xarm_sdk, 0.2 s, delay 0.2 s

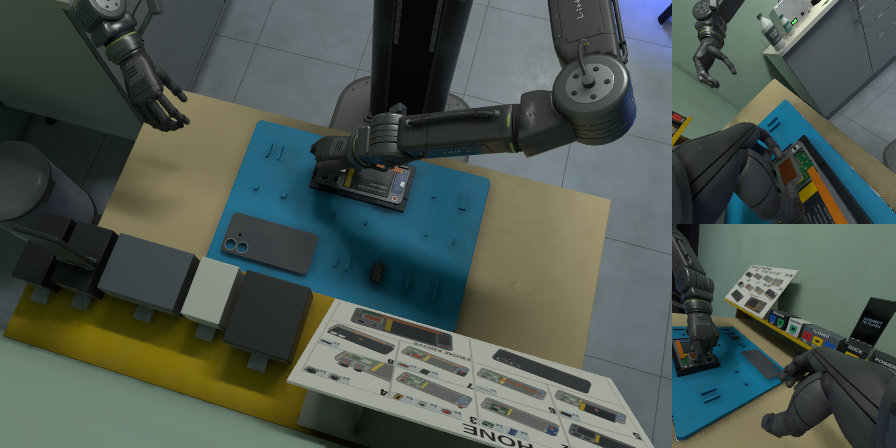R 430 -321 142, 1 50 -87, 87 42 25, 43, tips 13 11 105, 18 67 105, 3 67 105, -10 67 102, -23 69 92. L 411 -51 36, 0 0 -100, 1 100 0, 20, tips 14 -16 91, 14 -60 92, 5 -37 56, -8 -35 50, -18 -34 45. Base. Camera 855 113 1068, -30 -12 -95, -28 96 -3
right.set_servo_cartesian([429.7, -320.9, 142.1, 163.8, -25.5, 123.2])
right.set_gripper_position(453)
right.move_thumb(12.9, 11.4, 104.7)
right.move_index(17.5, 67.0, 105.5)
right.move_middle(3.3, 66.9, 105.5)
right.move_ring(-10.1, 67.2, 102.2)
right.move_little(-23.2, 68.7, 91.8)
left.set_servo_cartesian([411.2, -50.6, 35.6, -179.9, -0.1, 179.5])
left.set_gripper_position(207)
left.move_thumb(13.9, -16.2, 91.0)
left.move_index(14.3, -60.2, 92.4)
left.move_middle(5.5, -36.8, 55.9)
left.move_ring(-7.9, -34.8, 49.6)
left.move_little(-18.0, -34.2, 45.1)
base.move(0.0, 0.0, 0.0)

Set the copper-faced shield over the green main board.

right.set_servo_cartesian([429.3, -320.9, 142.3, 163.8, -25.4, 123.2])
right.set_gripper_position(452)
right.move_thumb(12.8, 11.7, 104.7)
right.move_index(17.6, 67.2, 104.7)
right.move_middle(3.3, 66.8, 104.8)
right.move_ring(-10.1, 67.1, 102.2)
right.move_little(-23.1, 68.5, 91.8)
left.set_servo_cartesian([411.2, -51.1, 32.4, -179.8, -0.5, 179.7])
left.set_gripper_position(54)
left.move_thumb(13.7, -19.1, 89.7)
left.move_index(15.0, -54.6, 90.7)
left.move_middle(5.4, -36.8, 55.8)
left.move_ring(-8.0, -34.4, 50.2)
left.move_little(-17.8, -34.2, 45.1)
base.move(0.0, -0.1, 0.0)
